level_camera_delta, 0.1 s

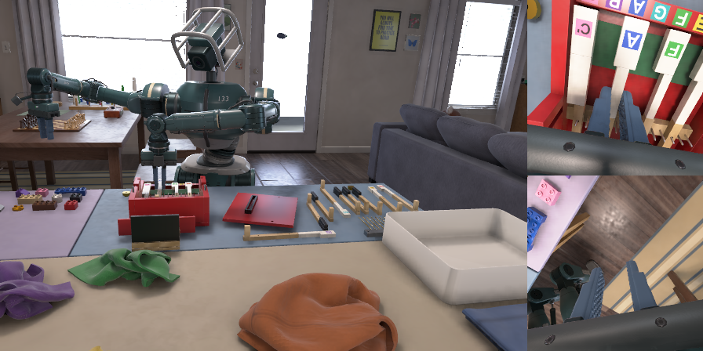R -776 331 1435, 0 100 1, -89 0 47, 28. L -328 446 1269, -1 100 -1, 98 1 20, 12. Base. Camera 507, 1 30 95, 100 -4 0

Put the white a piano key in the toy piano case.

L500511500500500500489 B500500500
